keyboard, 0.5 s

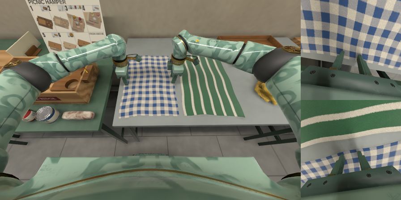R 132 449 405, 1 100 0, 0 0 -100, 40. L -139 452 394, 1 100 -1, 0 -1 -100, 40. Base. Head 0 60. Camera 1271, 0 87 50, 100 0 0

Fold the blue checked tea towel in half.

R> a1 f6 s1 L> f6
